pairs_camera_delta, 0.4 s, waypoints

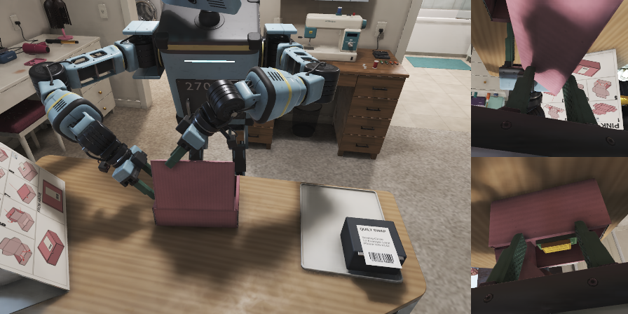R -230 85 876, 62 65 45, 2 -59 81, 61. L -158 3 769, -65 63 43, -11 48 -87, 35. Base. Camera 669, 1 -80 -59

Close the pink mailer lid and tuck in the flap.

R: position x=+0 y=+10 z=+9 rotation rx=+0.5 ry=-0.9 rz=+0.9 grip=+1 | L: position x=+1 y=+3 z=+61 rotation rx=-15.8 ry=+10.4 rz=+2.8 grip=+4 | base forward=+0 left=+0 turn_left=+0.0
